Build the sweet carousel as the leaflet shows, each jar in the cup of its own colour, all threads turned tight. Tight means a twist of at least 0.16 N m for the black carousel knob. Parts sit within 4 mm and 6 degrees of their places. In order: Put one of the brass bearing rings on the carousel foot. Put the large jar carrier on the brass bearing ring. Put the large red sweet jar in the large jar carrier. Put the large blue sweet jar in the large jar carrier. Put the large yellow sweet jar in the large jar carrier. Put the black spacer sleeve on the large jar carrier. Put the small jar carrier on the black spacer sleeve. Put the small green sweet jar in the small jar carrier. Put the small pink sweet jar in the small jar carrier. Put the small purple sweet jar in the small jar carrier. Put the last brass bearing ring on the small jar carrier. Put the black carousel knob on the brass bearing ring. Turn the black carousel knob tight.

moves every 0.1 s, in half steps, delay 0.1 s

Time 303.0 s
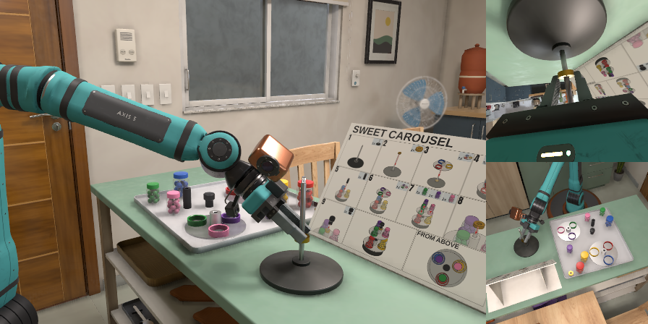C513 R534583427572564473535501594029

R496548500
R498528500
R498516500
hold
hold
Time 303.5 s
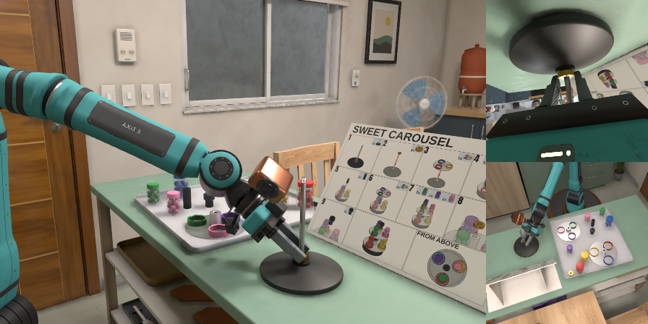C513 R533592427572564473535501594029

hold
R498498502500500500513
hold
hold
hold
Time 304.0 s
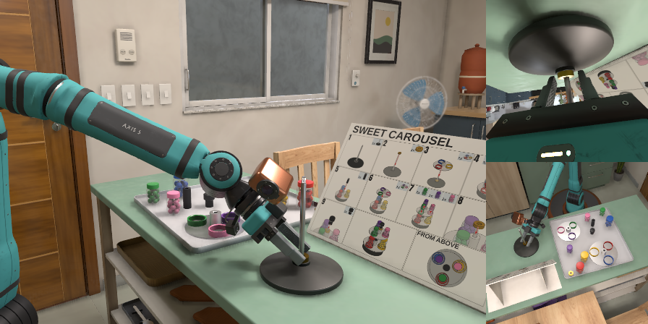C513 R534592427572564473535500594042

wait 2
R486486503
R473474510
R457458532500496498500
R445446557500492498500
R444444591500486496500
R447444618500482496500
